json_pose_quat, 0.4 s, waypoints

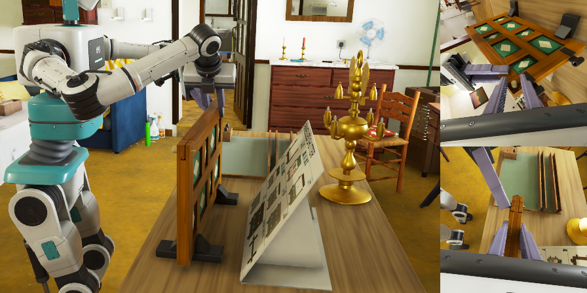R 517 -232 266, 11 60 -79, 99 -16 2, 25. L 497 -172 271, 43 -81 -40, 9 48 -87, 31. Base. Camera 499 -1497 546, 3 96 -29, 100 -2 3
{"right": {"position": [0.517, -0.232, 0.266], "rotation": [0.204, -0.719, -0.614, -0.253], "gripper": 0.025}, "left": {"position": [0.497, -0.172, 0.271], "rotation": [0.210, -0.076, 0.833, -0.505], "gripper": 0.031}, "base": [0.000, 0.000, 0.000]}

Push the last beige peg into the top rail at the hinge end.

{"right": {"position": [0.516, -0.236, 0.248], "rotation": [0.206, -0.723, -0.611, -0.248], "gripper": 0.000}, "left": {"position": [0.480, -0.170, 0.270], "rotation": [0.210, -0.076, 0.834, -0.504]}}
